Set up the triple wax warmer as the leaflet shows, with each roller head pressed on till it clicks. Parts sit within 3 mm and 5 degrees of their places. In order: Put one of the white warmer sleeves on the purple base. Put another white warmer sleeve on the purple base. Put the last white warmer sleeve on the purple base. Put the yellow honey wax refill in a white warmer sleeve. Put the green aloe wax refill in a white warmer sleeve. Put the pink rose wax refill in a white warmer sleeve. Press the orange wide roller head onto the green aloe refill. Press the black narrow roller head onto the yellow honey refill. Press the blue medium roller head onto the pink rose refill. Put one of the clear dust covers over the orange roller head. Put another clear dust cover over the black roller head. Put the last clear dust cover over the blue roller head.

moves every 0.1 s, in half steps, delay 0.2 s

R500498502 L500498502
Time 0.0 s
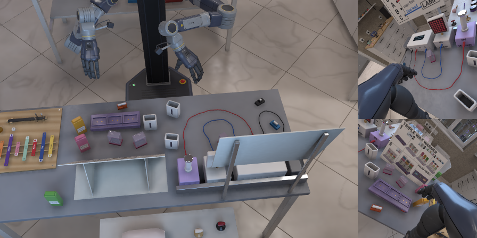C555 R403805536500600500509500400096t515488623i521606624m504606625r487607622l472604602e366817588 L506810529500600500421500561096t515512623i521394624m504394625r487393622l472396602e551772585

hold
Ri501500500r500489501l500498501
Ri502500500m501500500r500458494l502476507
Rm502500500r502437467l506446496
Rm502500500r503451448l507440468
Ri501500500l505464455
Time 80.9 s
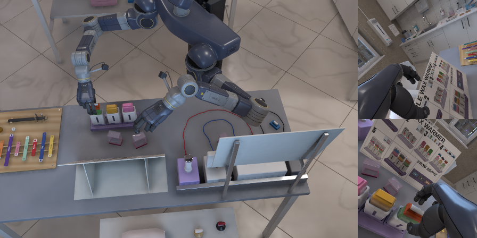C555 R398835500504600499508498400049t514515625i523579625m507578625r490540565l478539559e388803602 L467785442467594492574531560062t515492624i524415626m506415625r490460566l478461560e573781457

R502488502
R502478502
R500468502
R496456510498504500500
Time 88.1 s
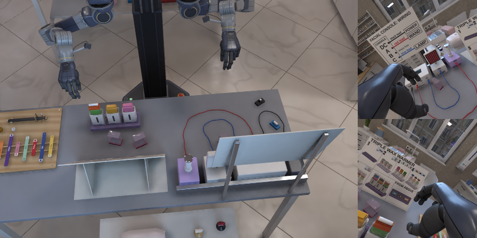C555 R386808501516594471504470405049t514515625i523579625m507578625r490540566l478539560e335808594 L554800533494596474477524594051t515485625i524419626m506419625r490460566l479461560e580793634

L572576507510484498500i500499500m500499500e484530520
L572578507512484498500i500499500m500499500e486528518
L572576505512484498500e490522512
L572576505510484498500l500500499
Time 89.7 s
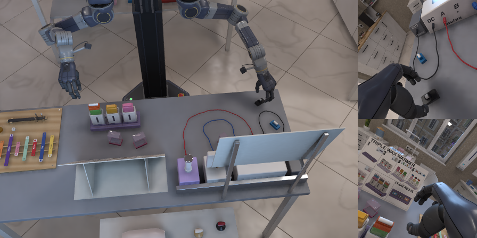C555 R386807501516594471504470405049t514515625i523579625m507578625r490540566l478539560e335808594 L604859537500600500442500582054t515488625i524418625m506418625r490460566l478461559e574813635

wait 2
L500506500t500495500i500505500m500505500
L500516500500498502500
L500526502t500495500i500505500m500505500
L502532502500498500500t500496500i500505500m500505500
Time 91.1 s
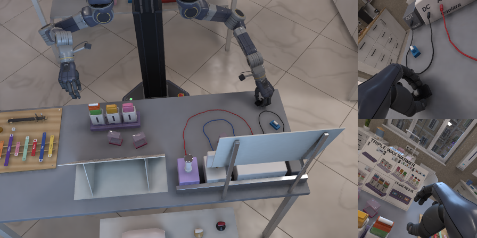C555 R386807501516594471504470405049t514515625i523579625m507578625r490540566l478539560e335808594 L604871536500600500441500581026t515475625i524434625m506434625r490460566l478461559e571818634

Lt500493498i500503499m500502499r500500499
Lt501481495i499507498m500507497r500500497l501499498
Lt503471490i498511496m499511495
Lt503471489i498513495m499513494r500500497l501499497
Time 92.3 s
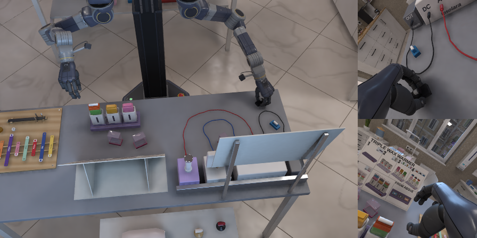C555 R385807501516594471504470405049t514515625i523579625m507578625r490540566l478539560e335809595 L604870536500600500441500581020t515471624i524436625m506436625r490460558l479460553e571818634

R428498525 L464432494498506500500r499499499l500499499
R412498531e503510558 L438434493500508500500e516474498
R404498535e505510558 L418442487502508500500e516478492
R410498533e508516542 L406454485502508500500r500498499e510488484
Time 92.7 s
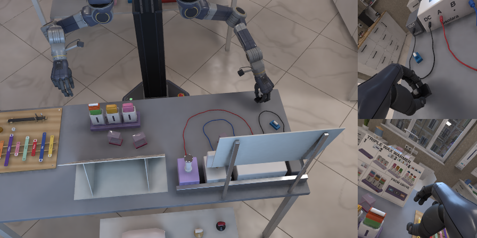C555 R373807505516594471504470405049t514515625i523579625m507578625r490540566l478539560e336811606 L598859535500600499443500582020t515471624i524436625m506436625r490459557l478458552e573814635

R422500527e514528516 L400464483500508500500e508496476
R444500519e516532496 L398472483500508500500e510498468
R466500512e514526488 L398476483500508502500e510498460
R484498508e508514492 L398480483500508502500e509500452
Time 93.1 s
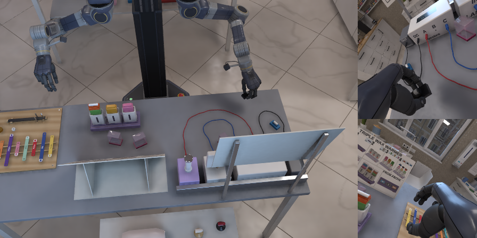C555 R354807511516594470504469405049t514515625i523579625m507578625r490540566l478539560e338817611 L577849532500600500449500586020t515471624i524436625m506436625r490457556l478458551e575812630

R496498504 L398482483500508500500e507500440
L396482483500508500500e505500430
L396482483500508502500e501498422
L398482483500508502500e497496414
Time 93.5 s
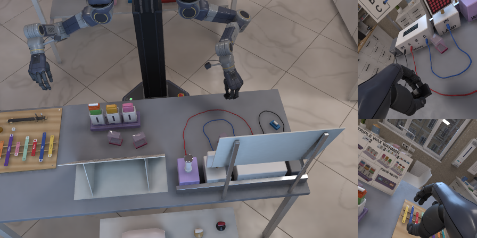C555 R351807512516594471504470405049t514515625i523579625m507578625r490540566l478539560e339819610 L551844527500600500454500589020t515471624i524436625m506436625r490457556l478458551e577812618

L398482483500510500500e489494404
L398480483500510500500e481492398
L396482483500508500500e473490394
L396482483500508500500e463490392
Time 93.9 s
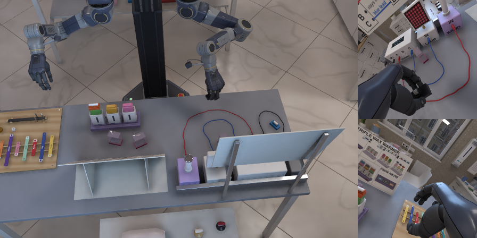C555 R351807512516594471504470405049t514515625i523579625m507578625r490540566l478539560e339819610 L531841523500600500460500592020t515471624i524436625m506436625r490457556l478458551e575811597

L398482483500508502500e453488397
L398482483500508502500e445486401
L398482483500508500500e435486405
L396482485500510500500e427484411
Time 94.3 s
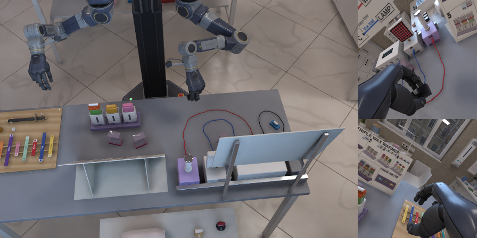C555 R351807512516594471504470405049t514515625i523579625m507578625r490540566l478539560e339819610 L505837518499600500466500594020t515471624i524436625m506436625r490457556l478458551e565808574

L396482485500510500500e421480419
L398482483500508502500e417480429
L400480483500508502500i497516495e417480439
L398482485500508500500e411480445
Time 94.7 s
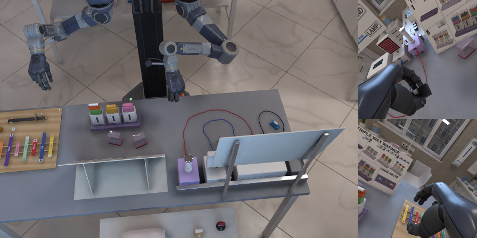C555 R351807512516594471504470405049t514515625i523579625m507578625r490540566l478539560e339819610 L482833514500600500472499596020t515471624i524436625m506436625r490457556l478458551e548804556

L398482485498508500500e407476453
L398482483498508502500e410476463
L400482483500508502500e410478471
L400482485500508502500e408474477
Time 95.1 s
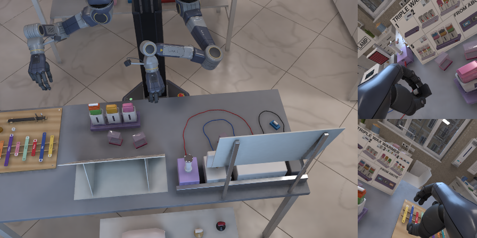C555 R351807512516594471504470405049t514515625i523579625m507578625r490540566l478539560e339819610 L458829510500600501478499598020t515471624i524436626m506436625r490457556l478458551e528799545

L400484485498508502500
L398486483498508500500
L400488483498508500500
L408494485498508502500e416480505
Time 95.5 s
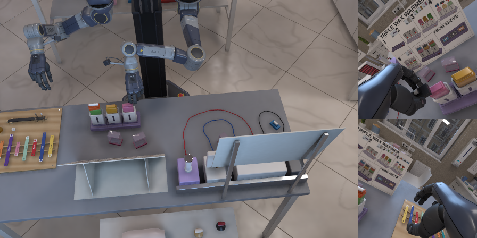C555 R351807512516594471504470405049t514515625i523579625m507578625r490540566l478539560e339819610 L435826506500600501484499599020t515471624i524436626m506436625r490457556l478458551e507794541

L422502489498508502500e430484509
L452514493e456498509
L480520496e478504504
L496514500e494506502
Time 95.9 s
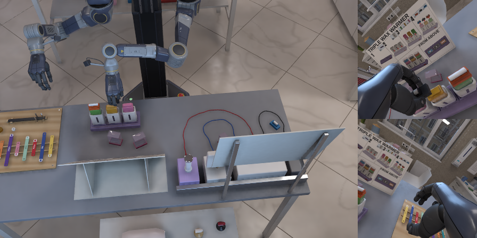C555 R351807512516594471504470405049t514515625i523579625m507578625r490540566l478539560e339819610 L418827503500600501489499599020t515471624i524436626m506436625r490457556l478458551e492791543

hold
hold
hold
hold
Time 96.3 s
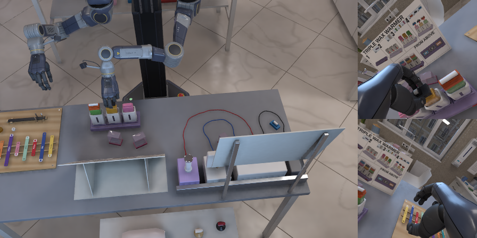C555 R351807512516594471504470405049t514515625i523579625m507578625r490540566l478539560e339819610 L417828502500600500489500599020t515471624i524436626m506436625r490457556l478458551e491791543

hold
L506500502
hold
hold
hold
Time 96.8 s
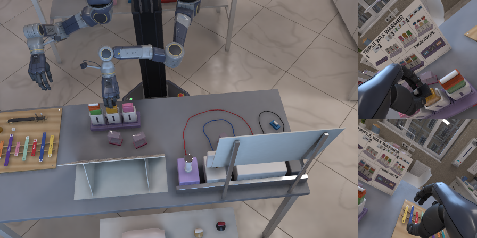C555 R351807512516594471504470405049t514515625i523579625m507578625r490540566l478539560e339819610 L418829502499600500489500599020t515471624i524436626m506436625r490457556l478458551e492792543

L502502504
L502504504498502502500
L502506504496502502500
L502506504
L502506504498500502500
